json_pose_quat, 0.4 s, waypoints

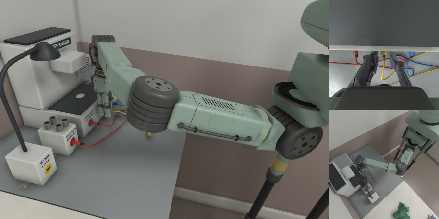R 775 -219 52, 2 -1 -100, -12 -99 0, 31. Base. Camera 528 458 503, 3 -85 -53, -99 -8 8
{"arm": {"position": [0.775, -0.219, 0.052], "rotation": [0.003, 0.998, -0.058, 0.012], "gripper": 0.031}, "base": [0.000, 0.000, 0.000]}

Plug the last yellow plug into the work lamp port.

{"arm": {"position": [0.743, -0.210, 0.077], "rotation": [0.077, 0.982, 0.024, 0.171]}, "base": [-0.001, 0.000, 0.000]}
